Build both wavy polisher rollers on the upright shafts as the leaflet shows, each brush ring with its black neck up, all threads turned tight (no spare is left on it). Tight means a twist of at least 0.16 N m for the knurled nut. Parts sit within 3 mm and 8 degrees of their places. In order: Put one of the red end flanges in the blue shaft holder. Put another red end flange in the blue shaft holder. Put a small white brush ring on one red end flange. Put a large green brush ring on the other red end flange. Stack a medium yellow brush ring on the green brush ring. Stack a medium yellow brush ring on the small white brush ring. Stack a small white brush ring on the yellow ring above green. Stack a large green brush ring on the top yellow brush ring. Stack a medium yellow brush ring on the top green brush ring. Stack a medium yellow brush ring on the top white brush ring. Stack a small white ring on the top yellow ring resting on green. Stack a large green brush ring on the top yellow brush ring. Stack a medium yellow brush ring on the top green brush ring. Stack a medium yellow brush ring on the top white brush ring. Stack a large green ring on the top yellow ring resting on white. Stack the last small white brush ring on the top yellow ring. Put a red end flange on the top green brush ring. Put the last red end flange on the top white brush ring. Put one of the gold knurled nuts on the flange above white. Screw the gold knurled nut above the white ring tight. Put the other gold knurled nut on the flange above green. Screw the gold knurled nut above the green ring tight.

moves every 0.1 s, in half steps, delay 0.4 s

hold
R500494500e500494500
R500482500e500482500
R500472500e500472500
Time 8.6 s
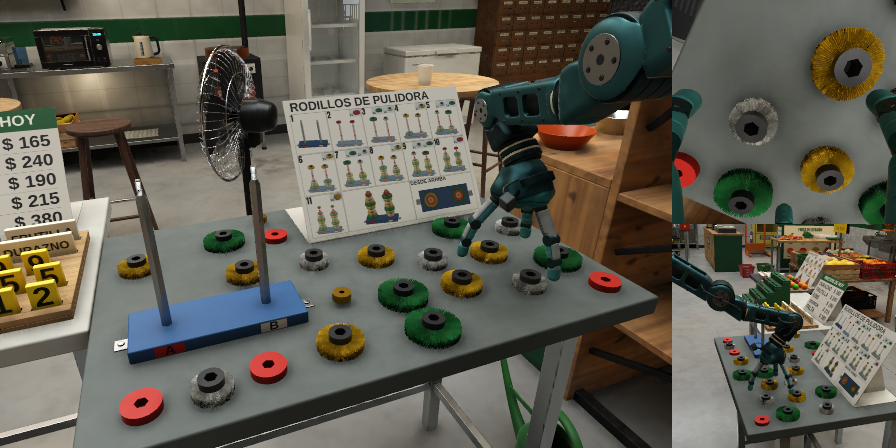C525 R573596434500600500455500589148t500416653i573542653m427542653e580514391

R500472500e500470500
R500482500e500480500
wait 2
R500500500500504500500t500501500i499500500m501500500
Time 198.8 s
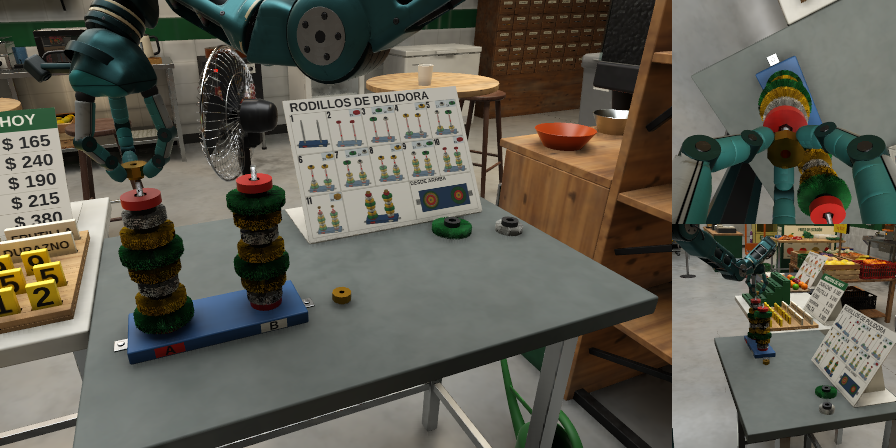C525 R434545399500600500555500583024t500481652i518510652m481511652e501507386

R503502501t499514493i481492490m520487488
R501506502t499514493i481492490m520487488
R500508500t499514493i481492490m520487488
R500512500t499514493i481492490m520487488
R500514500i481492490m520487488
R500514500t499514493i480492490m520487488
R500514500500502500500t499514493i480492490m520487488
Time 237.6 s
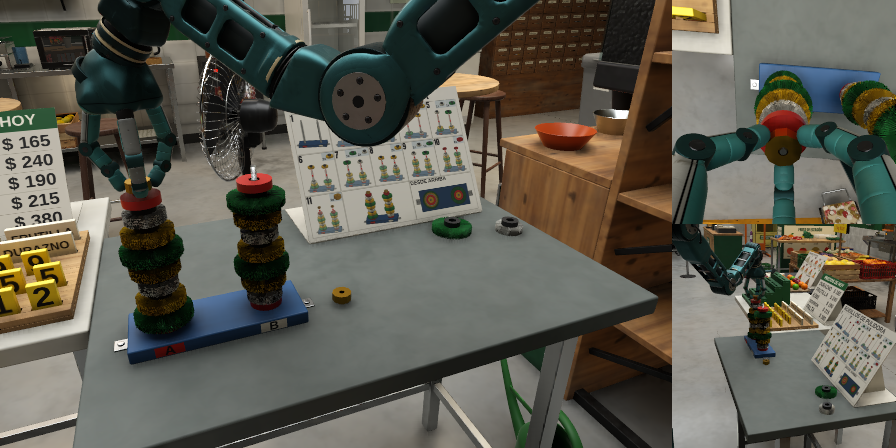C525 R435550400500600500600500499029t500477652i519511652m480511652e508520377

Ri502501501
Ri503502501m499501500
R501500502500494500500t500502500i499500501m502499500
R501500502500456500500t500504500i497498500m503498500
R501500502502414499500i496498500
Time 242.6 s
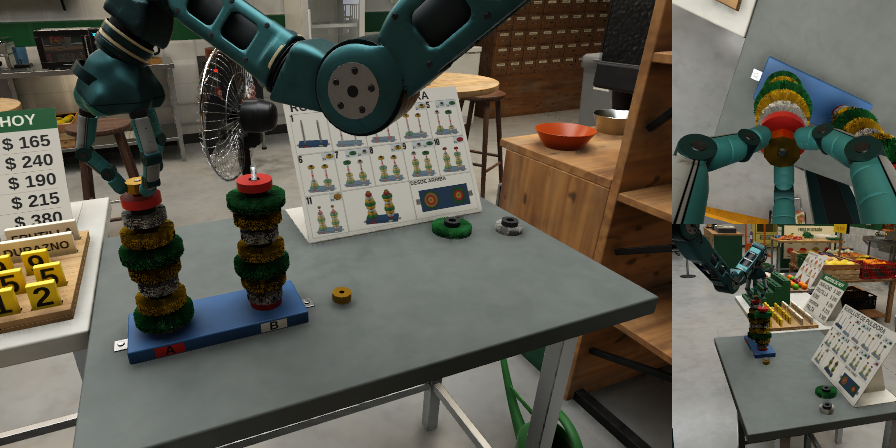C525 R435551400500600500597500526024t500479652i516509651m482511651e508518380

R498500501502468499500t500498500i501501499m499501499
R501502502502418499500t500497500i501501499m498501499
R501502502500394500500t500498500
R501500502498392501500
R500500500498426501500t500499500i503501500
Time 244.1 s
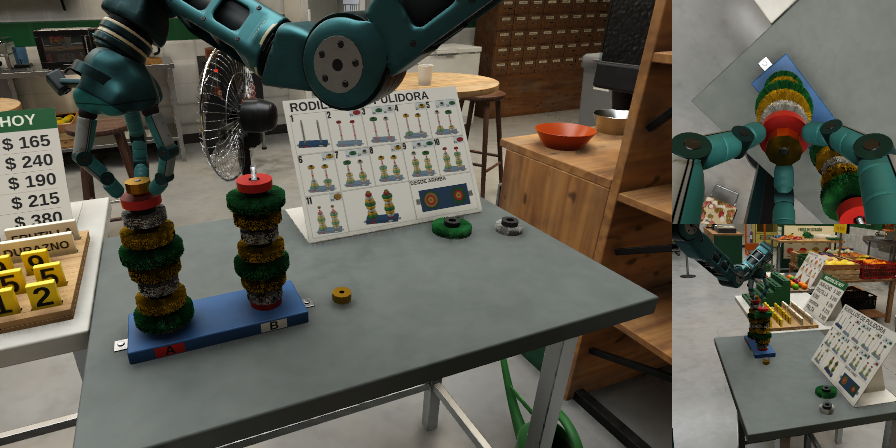C525 R435550400500600500570500572035t500474653i522513653m478513653e504512384

R503500501500594500500t500519491i479488487m525486485
R503498501500610500500t500516493i482490490m521488488
R503498501500612500500t500518492i480488488m524486486
R503498501500612500500t500520489i477487485m526485483
R502496499501586502500t500521489i476486485m527484482
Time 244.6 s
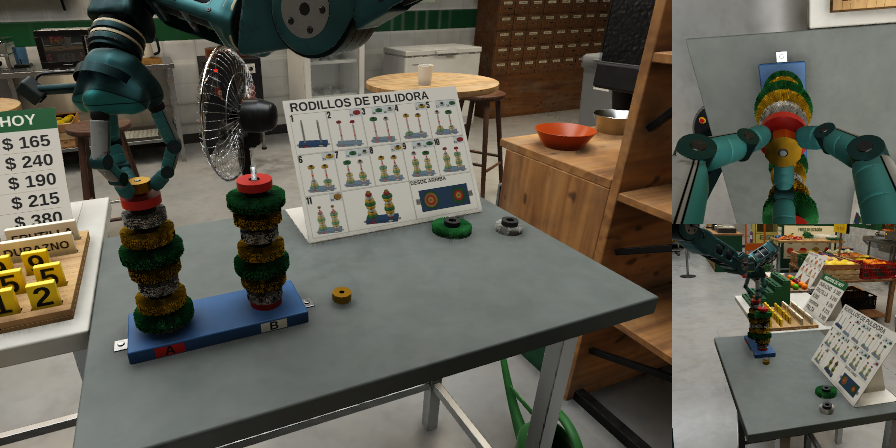C525 R434550400500600500531500595025t500478652i517510651m481511652e498503387

R502496499501540502500
R502496499501510502500
hold
Rt500515493i483491491m521488488
R502496499502528499500t500507497i492496496m510494495
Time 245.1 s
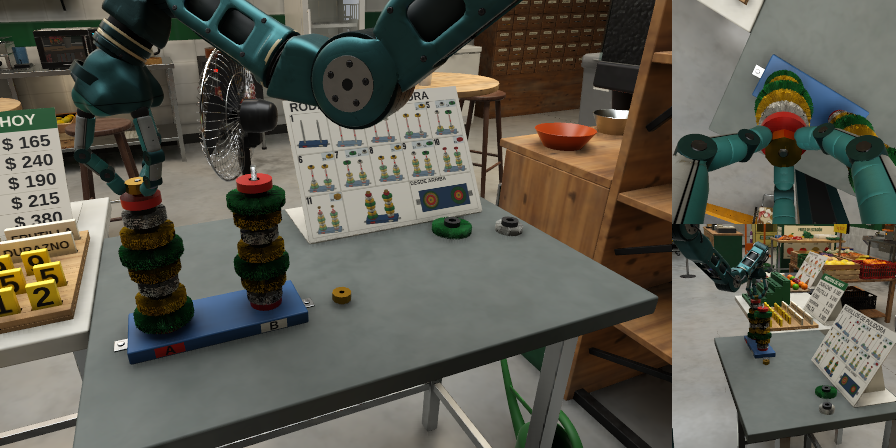C525 R434551400501600499593500535024t500479651i516510651m481511652e507517381

R502498499502574499500t500500499i499500500m501500500
R502498499500574500500t500499500i501500500m499500500
Rt500499500i501501500m499501500
R500498500500478500500t500499500m499501500
R500500500500428500500t500498499i502501499m498501499
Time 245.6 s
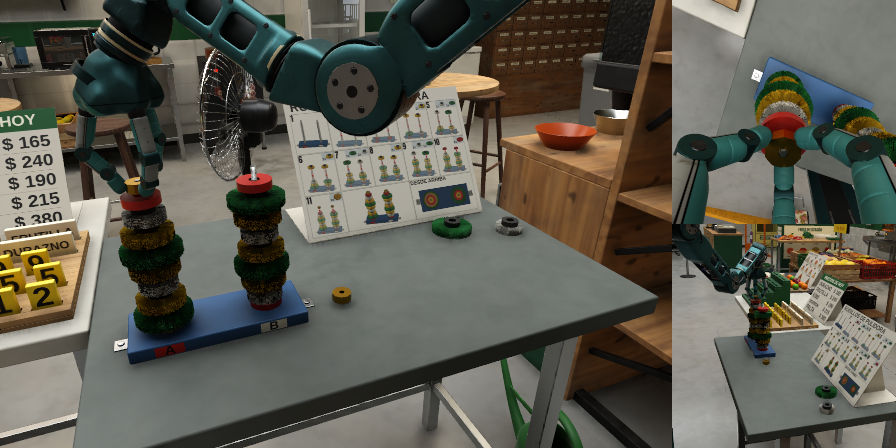C525 R434551400500600500598500519025t500479652i517510651m481511652e508519379

R500500500500398500500t500498499
R499500503500388500500
R498500501498416501500m499501500
R498498501498462501500t500500501
Rt500499501i502501501m499501501
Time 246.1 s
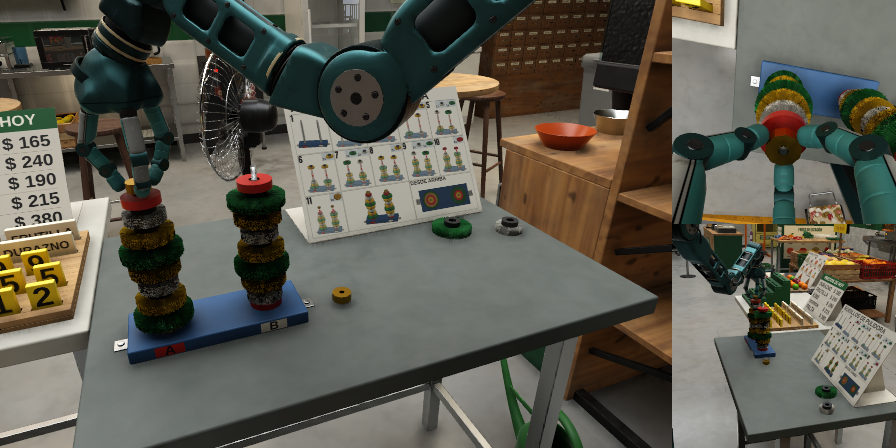C525 R435550400500600500599500510030t500476652i519511651m479512652e508519378

Ri503502501
R502500499500500500500t500499501i503502502m499501501
R500500500500472500500t500504500i497498501m503498500
R500502500500428500500t500504500i493496501m504498500
R499500503500400500500t500505500i496498500
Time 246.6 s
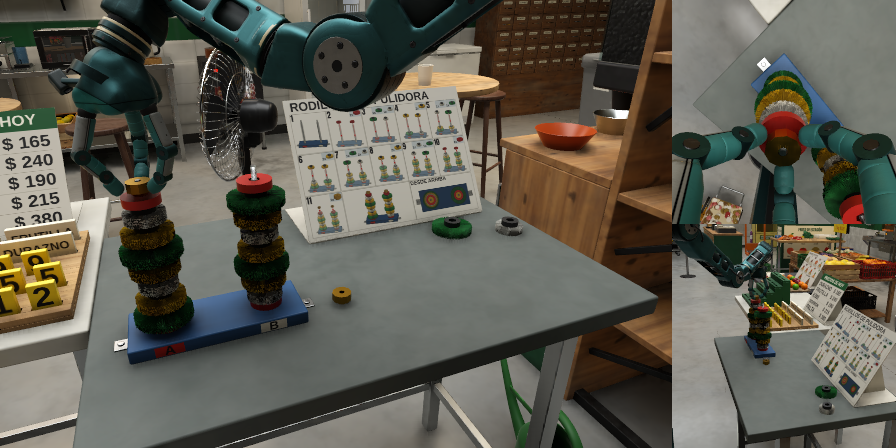C525 R434550400500600500577500564034t500474652i521512651m478513652e504513384

R499500503500392500500t500504500i496497500m504498500
R500498500498440501500t500499500i500500499m504498500
R502498499500524500500m501499500
R503500501500586500500t500512495i486492493m514492493
R504500498500608500500t500522490i476486485m524486485
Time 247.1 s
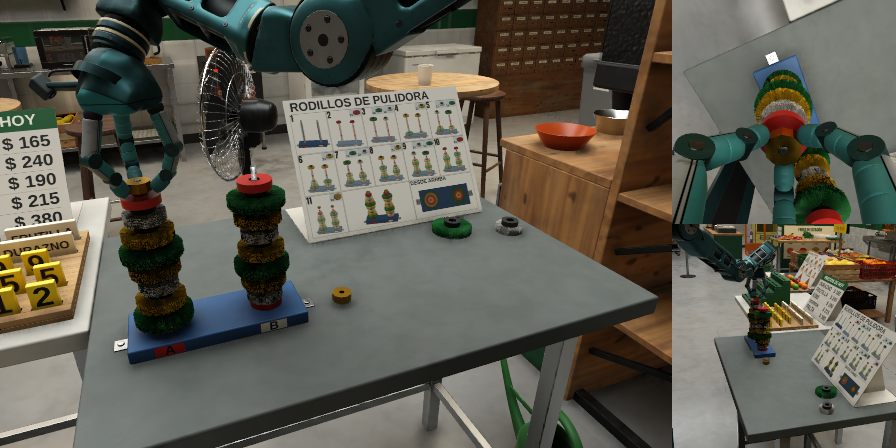C525 R435550400500600501542499591029t500477652i519511653m480512652e500505387

R501500497500612500500t500529485i468482478m532482477
R499498498500614500500t500531482i467481474m533481474
R498498496501592502500t500531481i466480473m534480472
R498498496501548502500
R496496497501514502500m534480473
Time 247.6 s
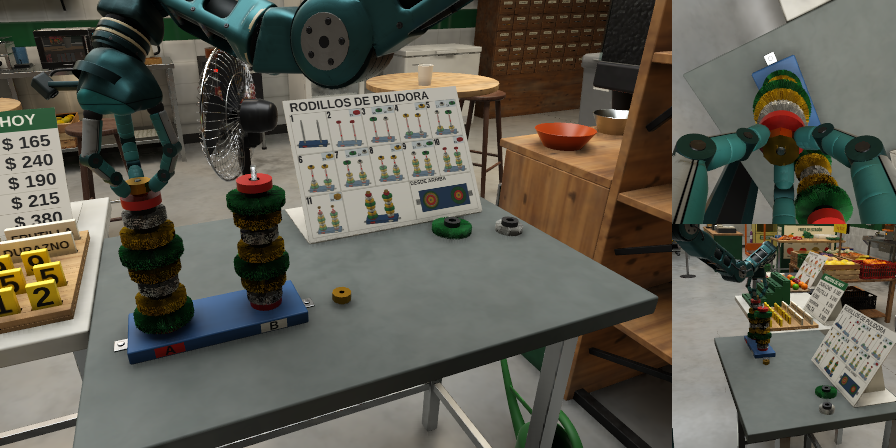C525 R435550400500600500562500578024t500478652i516509651m482510652e502510385

hold
hold
R497496499502546499500t500518492i480488488m521488488
R496498497500584500500t500502499i498499499m502499499
R496496497501562502500t500499500i501500500m499500500
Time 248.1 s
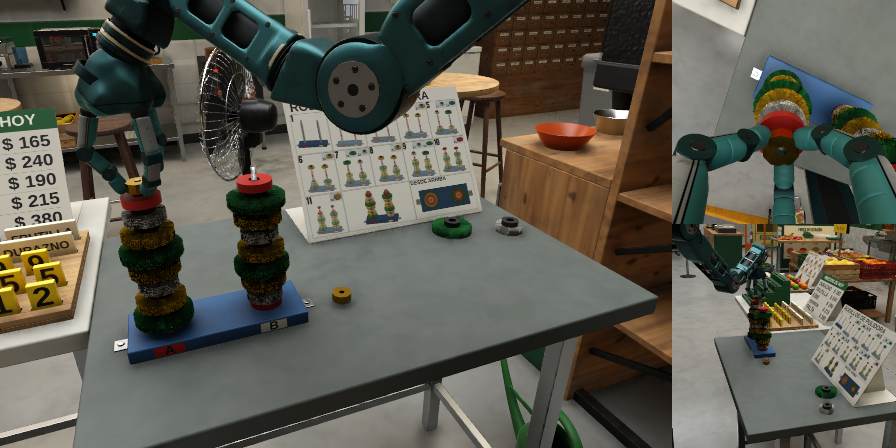C525 R435551400500600499597500526023t500478652i515509651m483510651e508518380

R496498500503514501500t500498500i501500500m499501500
R496500500502456499500i501500499m499501499
R498500501499412498500t500498499i501500499m499501499
R498500501500392500500t500497500i501501499m497501500
R498498501500396500500t500498500m498501500
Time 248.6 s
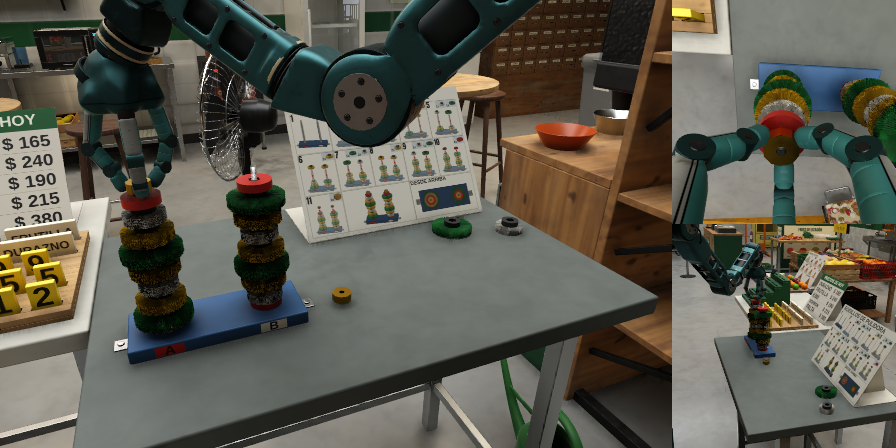C525 R435550400500600499599500489025t500477652i517510652m482511652e508520376

R498498501498434501500
R500498500498474501500
Ri502501500m499500500
hold
R500500500500494500500t500502500i500500501m501500501
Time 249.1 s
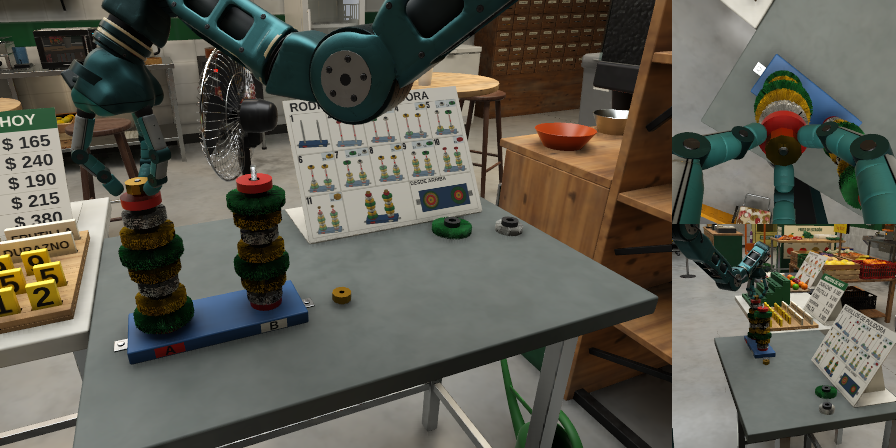C525 R435550400500600501584499555032t500474652i520511651m479512652e505515382

R501502502500456500500t500504501i498499502m503499501
R499500503500414500500i498499501
R498500501500394500500t500504500i497498500m504498500
R500500500499402498500t500500499i495497500m505497500
R500498500500472500500t500507497i493496497m507496497
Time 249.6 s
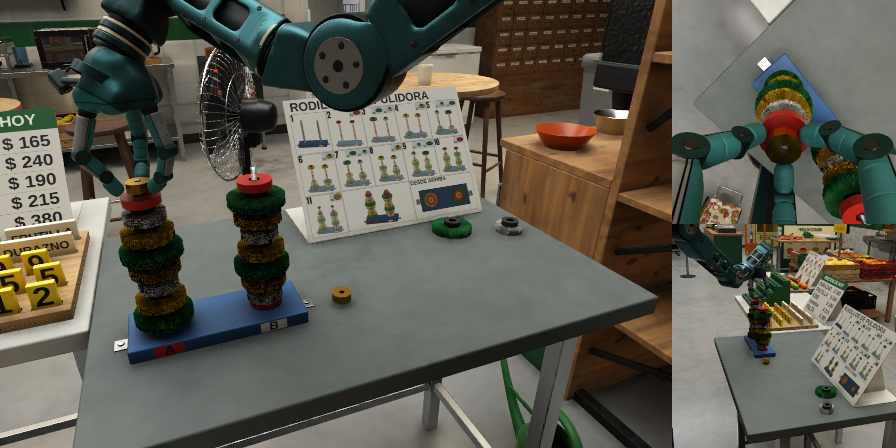C525 R435550400500600500576500565034t500474652i521512651m478513652e504513384

R500498500500554500500t500518491i480488488m521488487
R502500499500600500500t500528485i470483477m533481475
R502498499498612501500t500531482i466480473m536479471
R499498498501614502500
R499498498501610502500i468481474
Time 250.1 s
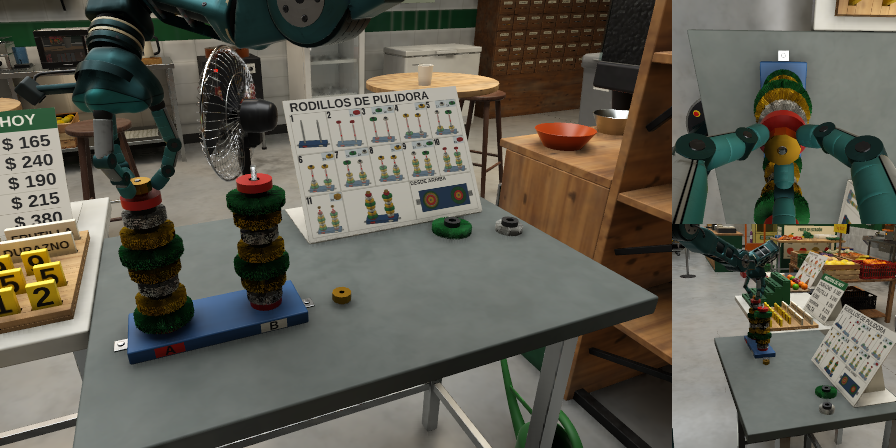C525 R434550400500600501519499598027t500477652i517510653m481511653e497499388

R499496498501576502500
hold
R497496499500506500500
hold
hold
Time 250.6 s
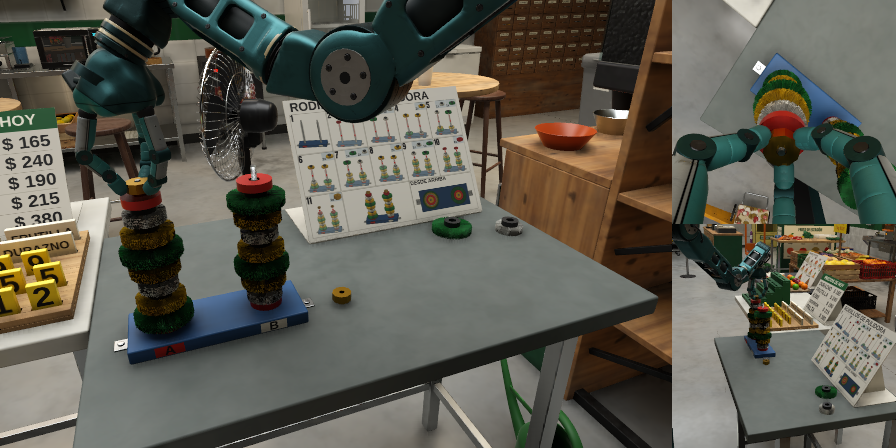C525 R435551400500600500592500539023t500478652i516509651m483510652e507517381

R497496499502546499500t500527486i472483479m530482477
R497496499502584499500t500512495i487492493m514491493
R497496499501564502500t500499500i500500501m500500501
R497498499500516500500t500499500i501500500m499500500
R498498501502458499500t500498499i501500499m499500499
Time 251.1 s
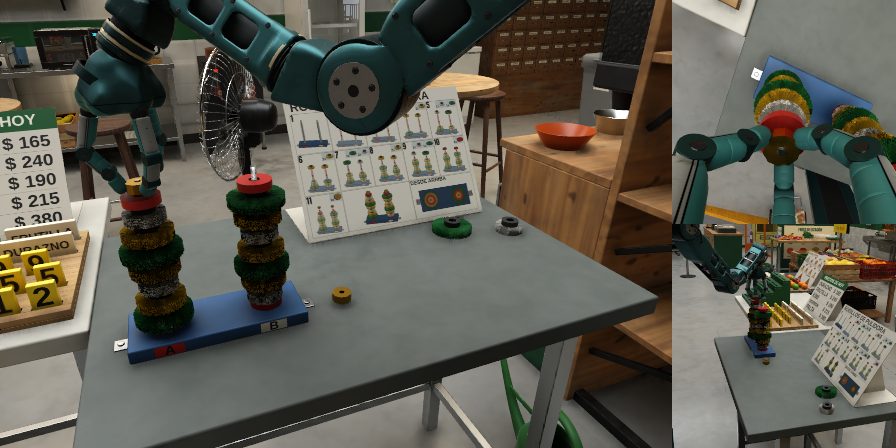C525 R435551400500600499597500526023t500478652i516509651m483510652e508518380

R498500501502420499500t500498500i500500499m499500499
R498500501500438500500t500497500i501501499m498501499
R498500501498474501500
Rt500499500m498501499
Rt500501500
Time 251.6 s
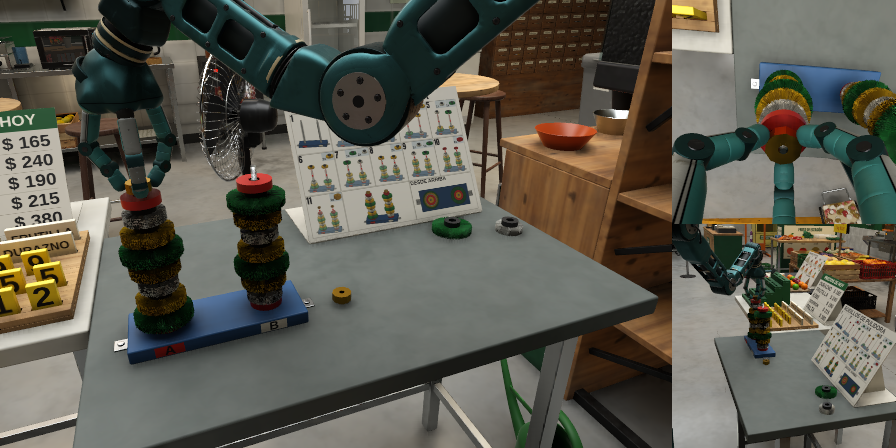C525 R435550400500600500600500499029t500476652i519511652m480511653e508520377

Rt500501500i502501500m499501500
hold
hold
R502502499t500499501i502501501
Rt500498501i502501501m499501501
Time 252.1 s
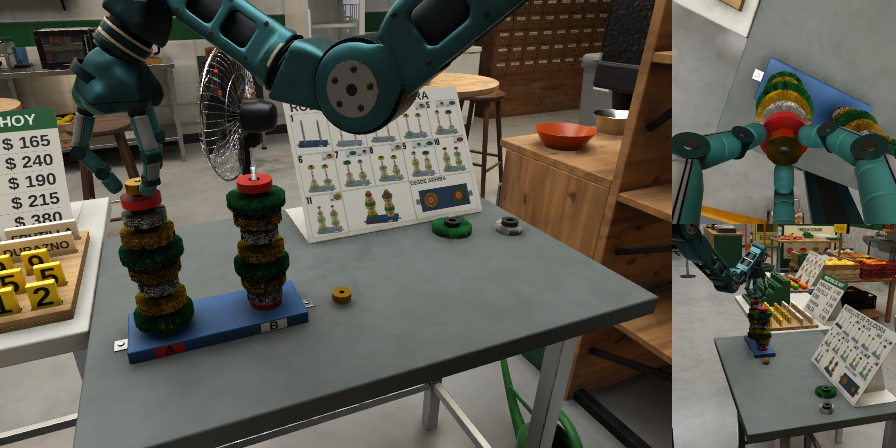C525 R434550400499600500596501527033t500474652i520511651m478513651e507518380

Ri502501501
hold
Rt500499500
R500500500500476500500t500505500i496498500m504498500
R500500500501432497500
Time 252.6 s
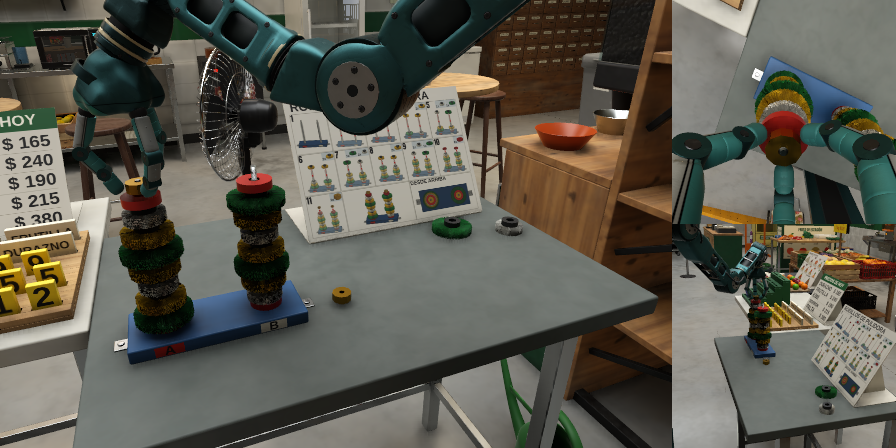C525 R435550400499600500596501527035t500474652i522513652m477513652e508518380

R501498502500400500500t500506500m504497500
R499498503498390501500t500501500i496498500m504497500
R498500501498438501500i496498500m504498500
R500498500500526500500t500503499i499499499m501499499
R502500499500590500500t500514494i486492492m514492492
